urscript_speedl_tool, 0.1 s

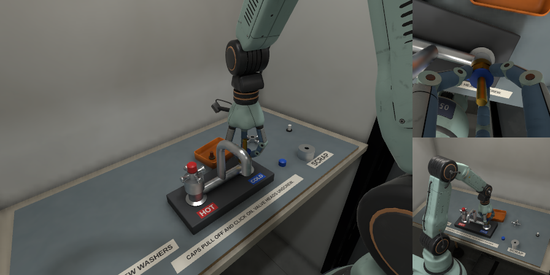R 81 348 492, 0 100 0, 92 0 40, 27, tips 0 -21 145, 21 9 145, -15 14 145. Base. Camera 456, -4 51 86, 100 8 0

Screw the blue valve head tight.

speedl(in_tool([0.007, -0.003, -0.001, 0.00, 0.00, 0.26]), a=5)
rq_move(234)
set_thumb([0.000, 0.000, 0.000])
set_index([0.000, 0.000, 0.000])
set_middle([-0.013, -0.015, 0.006])
set_base([0.000, 0.000, 0.00])
